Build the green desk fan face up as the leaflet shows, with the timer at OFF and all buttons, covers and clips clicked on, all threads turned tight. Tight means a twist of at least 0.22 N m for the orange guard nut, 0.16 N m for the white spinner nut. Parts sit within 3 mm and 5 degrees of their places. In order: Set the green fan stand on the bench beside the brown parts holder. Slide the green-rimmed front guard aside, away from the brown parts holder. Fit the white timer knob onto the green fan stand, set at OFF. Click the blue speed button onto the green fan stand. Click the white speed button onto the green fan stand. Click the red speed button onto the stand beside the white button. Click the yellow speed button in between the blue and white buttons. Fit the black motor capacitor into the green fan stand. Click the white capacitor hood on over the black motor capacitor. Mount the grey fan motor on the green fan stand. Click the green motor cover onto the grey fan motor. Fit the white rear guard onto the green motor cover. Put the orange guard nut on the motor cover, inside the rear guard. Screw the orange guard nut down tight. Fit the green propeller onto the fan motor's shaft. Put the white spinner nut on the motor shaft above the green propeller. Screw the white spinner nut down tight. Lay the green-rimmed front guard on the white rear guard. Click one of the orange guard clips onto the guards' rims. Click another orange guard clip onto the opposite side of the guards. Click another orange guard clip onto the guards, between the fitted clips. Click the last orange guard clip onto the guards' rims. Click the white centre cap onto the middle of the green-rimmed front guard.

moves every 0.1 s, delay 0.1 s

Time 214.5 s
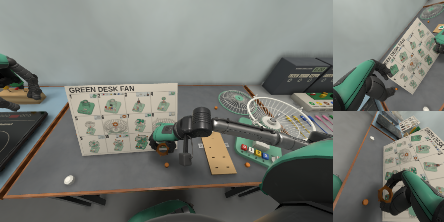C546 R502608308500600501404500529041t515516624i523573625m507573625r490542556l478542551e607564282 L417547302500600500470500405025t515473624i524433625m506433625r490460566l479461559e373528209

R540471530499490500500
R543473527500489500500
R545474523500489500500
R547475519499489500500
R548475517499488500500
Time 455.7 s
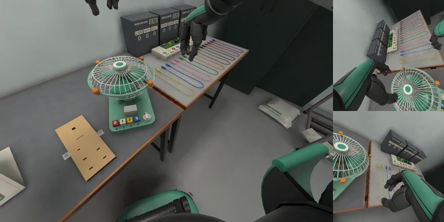C550 R519545347500600500470500595025t515527625i524567625m506567625r490540566l479539560e604515292 L460518351500600500475500403059t515490625i524416625m506416626r490460566l479461559e407503264

done
